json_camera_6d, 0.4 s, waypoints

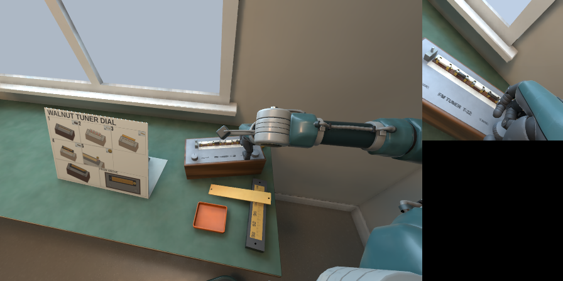R 109 32 564, 0 68 73, -5 -73 68, 15, tips 17 25 106, 17 66 107, 6 43 74, -10 40 66, -22 40 59. Base. Camera 1431, 0 -68 -73
{"arm": {"position": [0.109, 0.032, 0.564], "rotation": [-0.999, 0.033, -0.032, -0.046, -0.729, 0.683], "gripper": 0.015, "thumb": [0.017, 0.025, 0.106], "index": [0.017, 0.066, 0.107], "middle": [0.006, 0.043, 0.074], "ring": [-0.010, 0.040, 0.066], "little": [-0.022, 0.040, 0.059]}, "base": [0.000, 0.000, 0.000]}

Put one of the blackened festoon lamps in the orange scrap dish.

{"arm": {"position": [0.069, 0.002, 0.619], "rotation": [-0.999, 0.040, -0.036, -0.054, -0.728, 0.683], "gripper": 0.011, "thumb": [0.018, 0.028, 0.106], "index": [0.017, 0.064, 0.108], "middle": [0.006, 0.043, 0.075], "ring": [-0.010, 0.041, 0.066], "little": [-0.021, 0.039, 0.060]}, "base": [0.000, 0.000, 0.000]}
